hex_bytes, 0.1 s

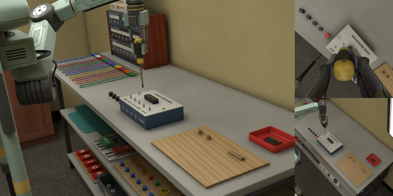R -59 320 1450, 0 100 0, 95 0 -30, 30. Base. Camera 576, -3 34 94, 100 8 0

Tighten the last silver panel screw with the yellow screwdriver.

8207E88027FE7FF71AD6D800800800
